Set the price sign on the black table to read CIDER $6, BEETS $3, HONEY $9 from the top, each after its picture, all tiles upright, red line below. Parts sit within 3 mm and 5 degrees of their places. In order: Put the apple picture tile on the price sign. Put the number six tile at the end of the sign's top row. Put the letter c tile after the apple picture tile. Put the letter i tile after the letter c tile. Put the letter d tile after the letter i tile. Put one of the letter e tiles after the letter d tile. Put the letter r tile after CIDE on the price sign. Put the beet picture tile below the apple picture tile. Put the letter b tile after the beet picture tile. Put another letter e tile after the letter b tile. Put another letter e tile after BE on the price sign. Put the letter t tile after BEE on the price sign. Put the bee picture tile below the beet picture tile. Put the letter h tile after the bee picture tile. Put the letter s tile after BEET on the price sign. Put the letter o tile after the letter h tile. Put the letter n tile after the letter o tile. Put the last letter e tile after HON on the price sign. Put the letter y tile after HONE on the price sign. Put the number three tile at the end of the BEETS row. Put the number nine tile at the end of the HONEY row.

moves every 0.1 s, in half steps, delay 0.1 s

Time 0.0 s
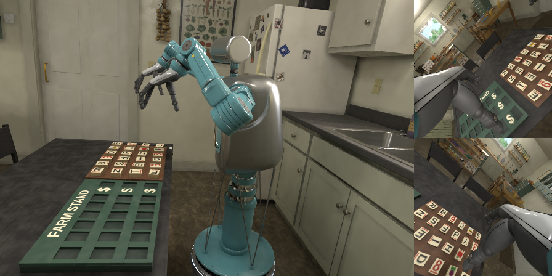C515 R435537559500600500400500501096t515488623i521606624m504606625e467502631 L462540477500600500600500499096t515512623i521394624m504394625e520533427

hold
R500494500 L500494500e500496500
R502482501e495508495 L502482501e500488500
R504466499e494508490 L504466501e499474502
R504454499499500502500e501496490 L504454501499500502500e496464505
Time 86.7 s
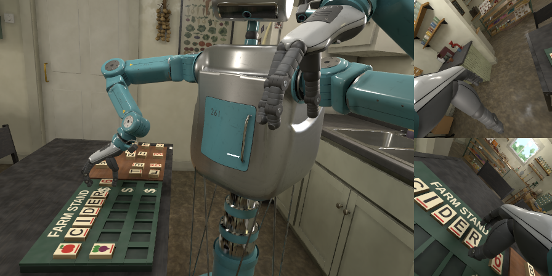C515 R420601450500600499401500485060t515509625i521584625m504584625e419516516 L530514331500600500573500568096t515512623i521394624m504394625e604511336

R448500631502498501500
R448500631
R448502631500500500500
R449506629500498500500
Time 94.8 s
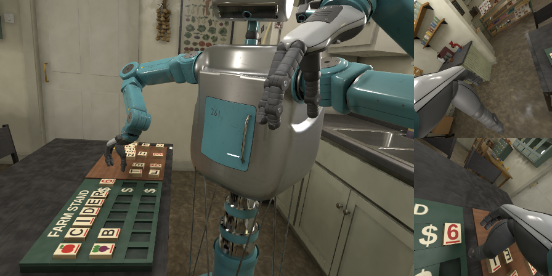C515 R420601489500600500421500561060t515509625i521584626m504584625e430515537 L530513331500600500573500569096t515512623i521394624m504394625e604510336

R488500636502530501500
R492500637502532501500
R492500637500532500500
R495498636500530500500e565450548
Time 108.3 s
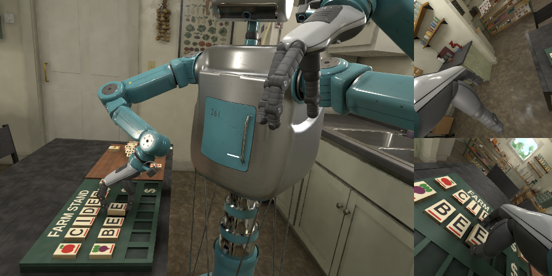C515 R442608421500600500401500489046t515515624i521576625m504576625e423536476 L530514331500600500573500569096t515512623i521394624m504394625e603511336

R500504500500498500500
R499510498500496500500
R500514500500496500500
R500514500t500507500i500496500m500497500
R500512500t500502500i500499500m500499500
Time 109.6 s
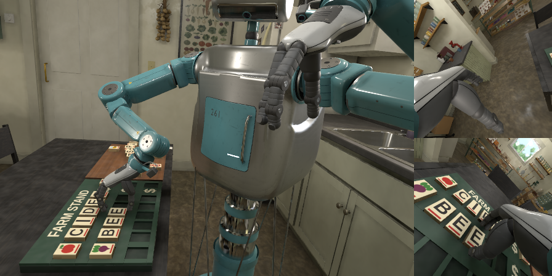C515 R441607423500600500401500487059t515509625i521583625m504584625e421534480 L530514331500600500573500569096t515512623i521394624m504394625e603511336

R444474582500498500500e476456599
R438480603e483454626
R441488619e498452641
R453492630502498501500e516454648
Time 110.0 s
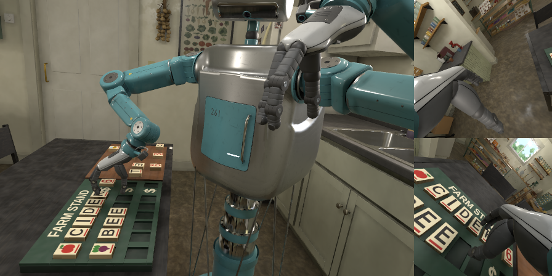C515 R429602441500600500401500486060t515509625i521584625m504584625e418524505 L530514331500600500573500568096t515512623i521394624m504394625e603511336

R468496636e536454652
R486502637500498500500
R502506638500498500500
R520514636
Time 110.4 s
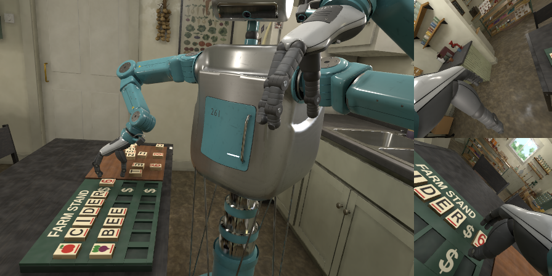C515 R424602470500600500401500484060t515509625i521584625m504584625e429514536 L530513331500600500573500568096t515512623i521394624m504394625e603511336

R530518629500498500500
R534524614
R536528593
R529526566e510484509 Le500498500
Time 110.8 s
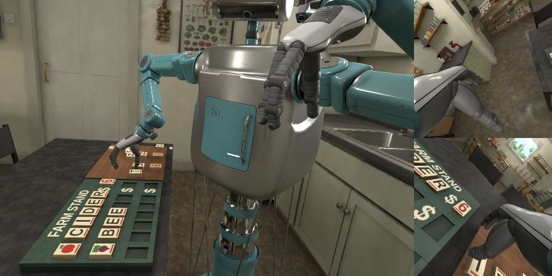C515 R430606496500600500401500483060t515509625i521584625m504584625e442506551 L530513331500600500573500569096t515512623i521394624m504394625e603511336

R522520541
R511512520
hold
hold
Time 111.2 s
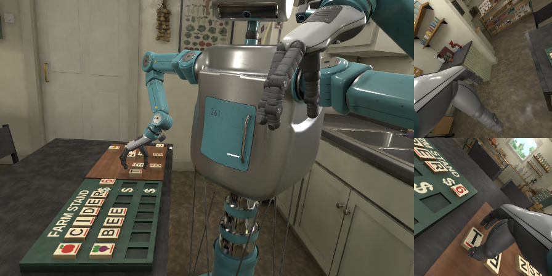C515 R434609504500600500401500483060t515509625i521584625m504584625e442505551 L530514331500600500573500569096t515512623i521394624m504394625e603510336

hold
R501510498500498500500
R501518498
R500522500
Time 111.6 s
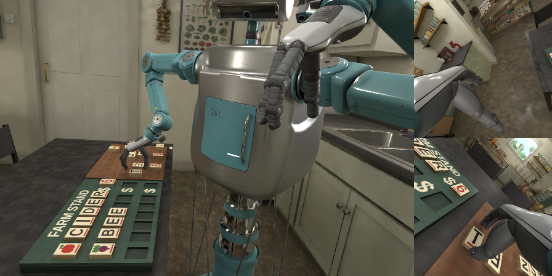C515 R434611503500600500402500482060t515509625i521584625m504584625e441507550 L530514331500600500573500569096t515512623i521394624m504394625e604510336

R500520500t500503500i500497500m500497500
R500516500t500506500i500495500m500495500
R500510500i500495500m500495500
R500504500t500504500i500495500m500495500
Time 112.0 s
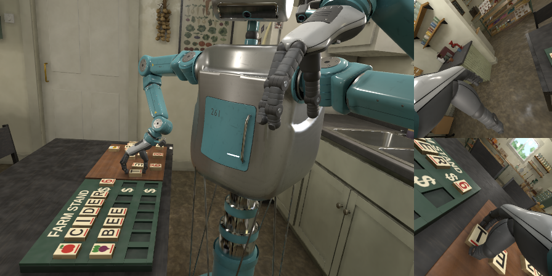C515 R434615503500600500402500482051t515513625i521580625m504580626e439510548 L530514331500600500573500569096t515512623i521394624m504394625e604510336

R500498500t500504500i500496500m500496500
R500488500i500498500m500499500
R499476498t501513498i500493499m500496499
R487464488t501523495i500486498m500493498
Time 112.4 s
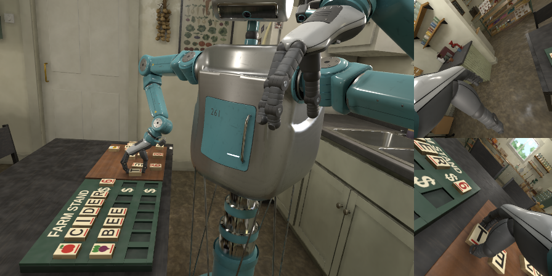C515 R434612503500600500402500482047t515516625i521577625m504578626e440508549 L530514331500600500573500569096t515512623i521394624m504394625e604510336

R472458473t501522495
R452460451500502500500t501520496i500485497m500491498
R433466427t501516497i500488498m500492498
R425474404500502500500t501513498i499490499m500494499
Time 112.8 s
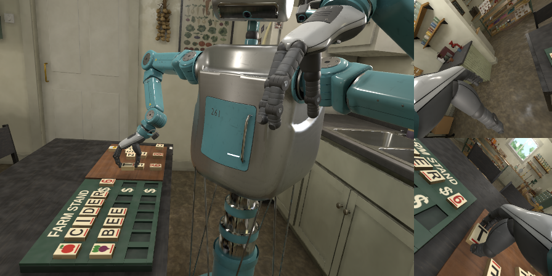C515 R424604493500600500401500483045t515517624i521576625m504577625e441506550 L530514331500600500573500569096t515512623i521394624m504394625e604510336

R430482389t500511499i499492499
R450488376500504500500t500510499i500493499m500495499
R477494369t500509499i500494499m500496499
R512498368499504502500t500508499i500495499
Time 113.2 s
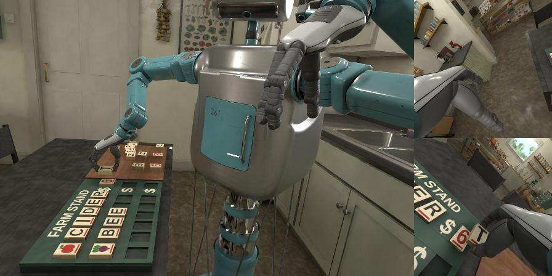C515 R413601468501600500401501485046t515516624i521576625m504577625e428517534 L530514331500600500573500569096t515512623i521394624m504394625e603510336

R544498375499504502500e450560376
R571500389500504500500m501497499e464556371
R587502404
R590506424500502500500
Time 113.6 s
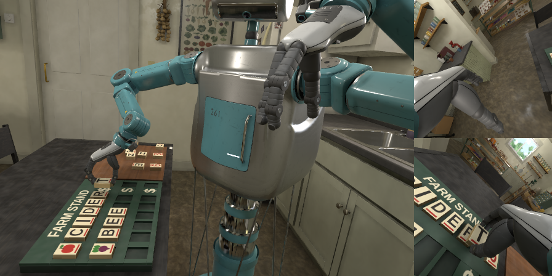C515 R427601443500600500401500488046t515516624i521576625m504577625e420529508 L530514331500600500573500569096t515512623i521394624m504394625e603511336

R583512442t501510499
R561518461i500494500m500496500e513540431
R540522476
R517524490i500494499
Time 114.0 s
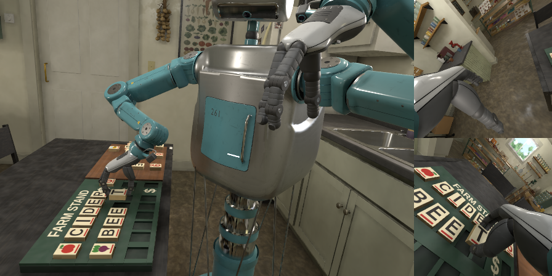C515 R440605434500600500401500489046t515516624i521576626m504577626e422539493 L530514331500600500573500569096t515512623i521394624m504394625e603511336

R507522498t500509499
R500514500t500508499i500496499m500497499
Rt500507499
R499500502500502500500
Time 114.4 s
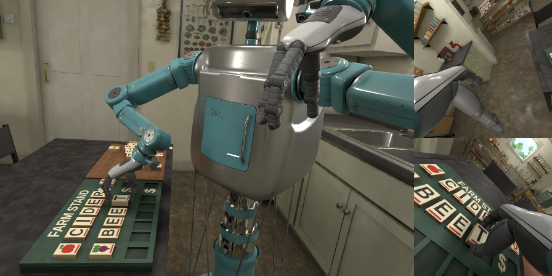C515 R441608434500600500401500489046t515516624i521576625m504577626e423541492 L530514331500600500573500569096t515512623i521394624m504394625e603511336

R500500500t501508499
Rt501510499i499494499m500496499
Rt501511499
R500504500
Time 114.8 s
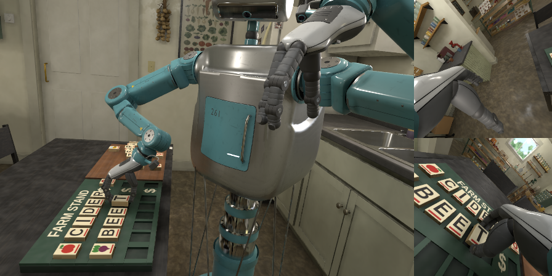C515 R441608434500600500401500489046t516516624i521576625m504576625e423541492 L530514331500600500573500569096t515512623i521394624m504394625e603511336

R500508500
R500512500
R500514500t500508499i500496499m500497499
R501512498t500503500i500498500m500499500
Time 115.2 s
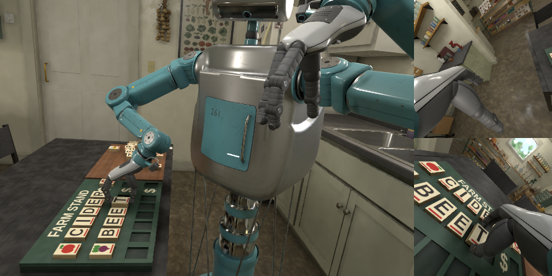C515 R441610434500600500401500489046t516516624i521576625m504577625e424542492 L530514331500600500573500569096t515512623i521394624m504394625e603511336

R501506498t500499500i500501500m500501500
R500502500t500499500i500501500m500501500
Rt500498500i500502500m500502500
R500492500t500498500i500502500m500503500
